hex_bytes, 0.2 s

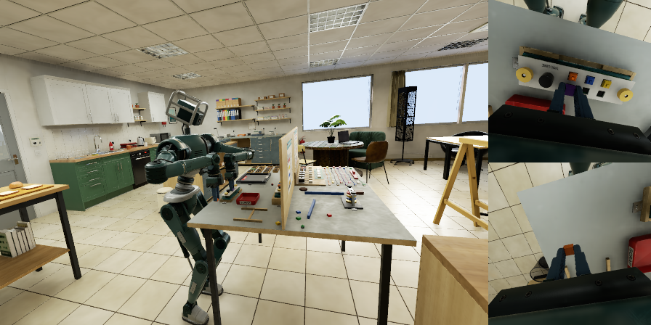R -174 388 1097, 0 100 0, 29 0 96, 18. L -111 435 1390, 0 100 0, 29 0 96, 18. Base. Camera 492, -1 19 98, 100 7 0

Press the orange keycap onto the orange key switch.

800800800800800800FFF800800800800800800FFF800800800
